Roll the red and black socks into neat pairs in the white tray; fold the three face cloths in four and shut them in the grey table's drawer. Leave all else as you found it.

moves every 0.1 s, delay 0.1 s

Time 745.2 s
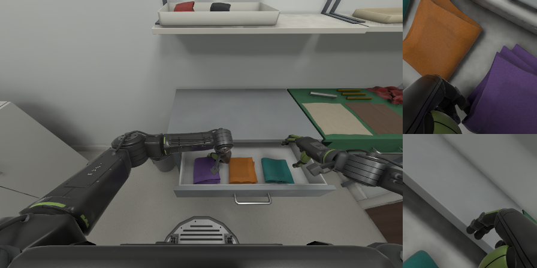C549 R593619323496597524486476596079t515500624i524594625m507594625r490540566l478539560e634545230 L517645334450577540419443510018t515476625i515431626m506457574r490460566l478461560e448586307 E500550

L509497500
L508496500
L507494500
L505492500i500499500
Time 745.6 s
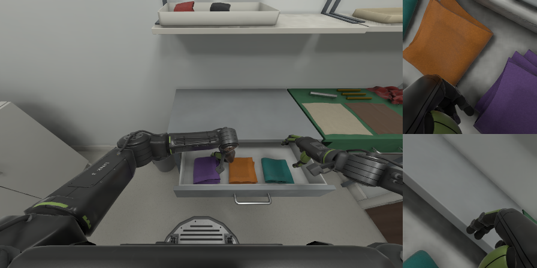C549 R593619323496597524486476596079t515500624i524594625m507594625r490540566l478539560e634545230 L521643334450577540419443510018t515476625i515431626m506457574r490460566l478461560e452585307 E500550

L504491499
L503490498
L502490498
L501490498
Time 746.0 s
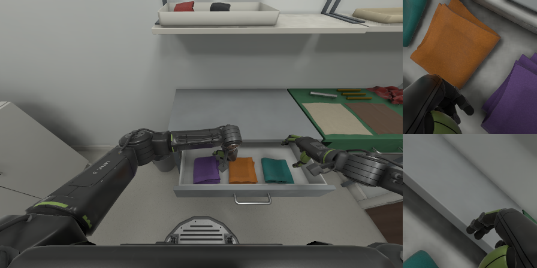C549 R593619323496597524486476596079t515500624i524594625m507594625r490540566l478539560e634545230 L522640334450577540419443510018t515476625i515430626m506457574r490460566l478461560e453584307 E500550

hold
L500497499
hold
hold
R500499492506501501500m500499500 L498487499500500499500t500501500i499499500
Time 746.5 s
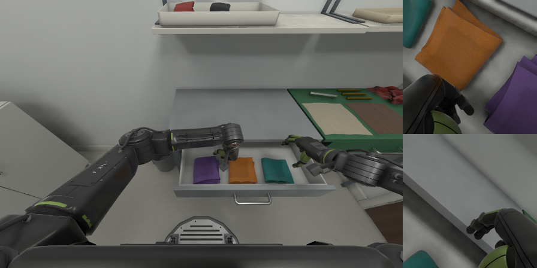C549 R593619323496597525486475596079t515500624i524594625m507594625r490540566l478539560e634545230 L523638333450577540419443510018t515476625i515429626m506457574r490460566l478461560e453583308 E500550

R499499485512501501500t500505500i500497500m500497500r500500499l501500499e498501479 L497474497500499498500t500502500
R498499481514500502500t500501500i500499500m500499500r501500500l501500500e497508471 L495469496499497497500t500504500i500497500
R497500480514500502500t500506500i500497500m500497500r500500499l501500499 L493471497498496496500
R496501478514501502500t500501500i500499500m500499500r500500501l500500501 L492473499498495496500t500505500i500496500
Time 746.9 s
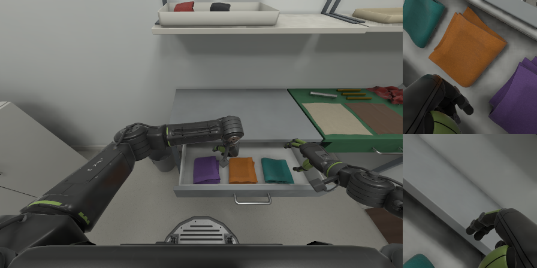C549 R592619317494591542488458590075t515502625i524592625m507592625r490540565l479539559e633547220 L521627333453580537416446507022t515479625i515427626m506457574r490460566l478461560e450579310 E500550

R494501477515501502500t500506500i500497500m500496500r500500499l500500499 L491476499497495495500t500503500e488490504
R493502475516501502500t500501500i500499500m500499500r500500501l500500501e492513472 L490479500497494494500t500504500i500496500e492493503
R492502473516501502500t500505500i500497500m500497500r500500499l500500499e494506482 L489481501498494494500t500503500i500497500e485496501
R491502472515501502500t500503500i500495500m500495500r500500501l500500501e499500495 L487485500497494494500t500505500i500495500
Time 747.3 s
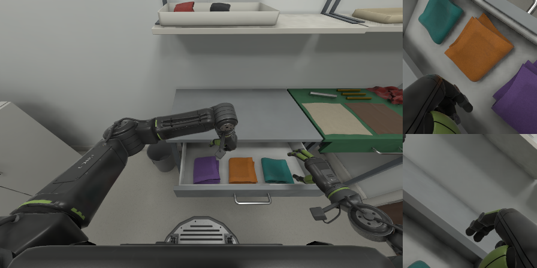C549 R590619307493578562491438578068t515506625i524590625m506589625r490540566l479539559e630552208 L517618332457585530411454502029t515483625i515423626m506457574r490460566l478461560e444577311 E500550

R490503471515501501500e506495514 L485487501497493493500
R488504470514501501500t500503500i500495500m500495500e512492543 L484489502497492493500t500505500i500495500
R487505471513500501500t500502500i500499500m500499500 L483490502497492493500
R486509471512501501500t500507500i500497500m500497500r500500498l500500498 L482492502497492492500t501504500i500496500
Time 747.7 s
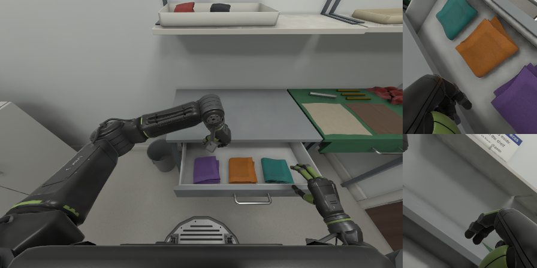C549 R585621293493561579494421561059t515510625i523584625m506584625r490540566l478539560e634551223 L510614333464591521407465493037t515489625i515417626m506457574r490460566l478461560e435577310 E500550

R485509472512502501500t500501500i500499500m500499500r499500500l500500499 L482492502497492492500
R483510472511502501500t500505500i500496500m500496500r500500499e496544553 L481492502497492492500t500505500i500496500
R482511474509502500500t500501500i500499500m500499500r500500501e490548535 L480492502497493492500
R479513477507502500500t500507500i500497500m500497500r500500499e487548522 L480493501498493492500t500505500i500495500
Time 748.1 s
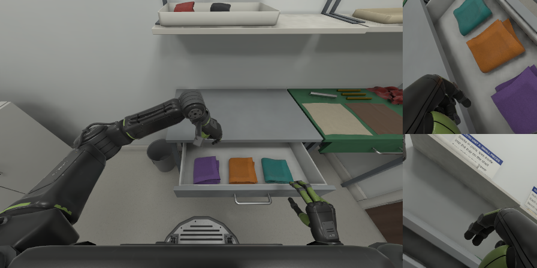C549 R579624283493550586497413550052t515514625i523582625m506581625r490540565l478539559e633567245 L504611333472595514405474484043t515493625i515414626m506457574r490460566l478461560e424579306 E500550

R477515481506503500500t500501500m500499500r500500501e484549511 L480493501498492492500
R476517484504503500500t500507499i500495500m500496500r500500499l501500499e484545501 L480494502498492492500t500505500i500495500
R476517487503502500500t500497500i500499500m500499500r500500501l501500501e485538491 L481494502498493492500t500503500
R475517489503502500500e484534486 L480495502498493491500t500505500i500496500
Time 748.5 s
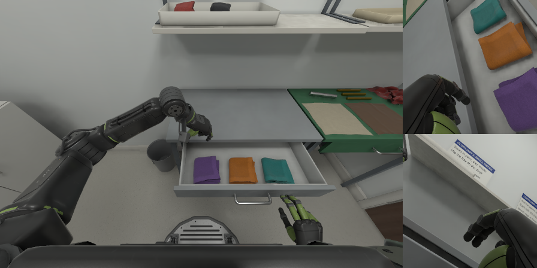C549 R570630276496543590499410543044t515519624i523578625m506578625r490540565l479539559e626586247 L496608334483598509405486474051t515498625i515408626m506457574r490460566l478461560e414581301 E500550

R475518490502502499500m500501500l500500501e483532486 L480495501498493491500
R475519492501501499500e482530486 L480495501499493492500t500504500i500496500
R475520494501501500500e482527484 L480496502499493492500
R477518499e483523485 L485496502499495493500
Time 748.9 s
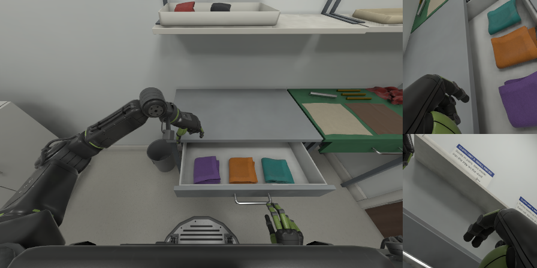C549 R560639272499541591500409541050t515515625i523579625m506579625r490540566l479539560e619600240 L488606334495600506407497464057t515502625i515404626m506457574r490460566l478461560e404583294 E500550

R479516507e486518489 L492498501
R485511509e490511494
R493505505e496504498
hold
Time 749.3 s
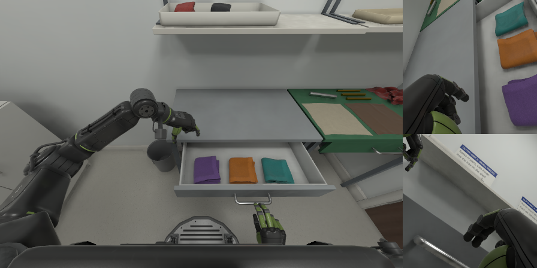C549 R553644275499540591500409540050t515515625i523579625m506579625r490540566l479539560e614605237 L487606335498600505407500462058t515503625i515403626m506457574r490460566l478461560e402584293 E500550

hold
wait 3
L501500500
R501499500
L500500500
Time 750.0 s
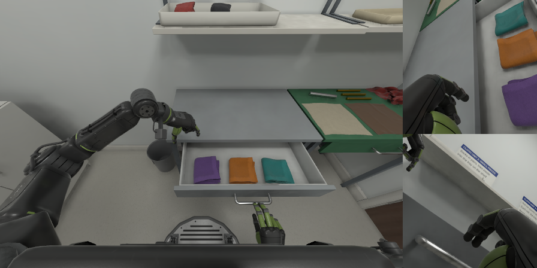C549 R553644275499541591500409541050t515515625i523579625m506579625r490540566l479539560e615605237 L487606335498600505407500462058t515503625i515403626m506457574r490460566l478461560e402584293 E500550

hold
hold
E500492
E500469
E500438
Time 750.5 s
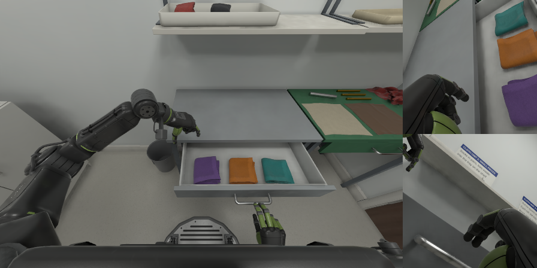C548 R554644275499541591500409541050t515515625i523579625m506579625r490540566l479539560e615605237 L487607335498600505407500462058t515503625i515403626m506457574r490460566l478461560e402584293 E500549

E500412
E500405
E500421
E500451
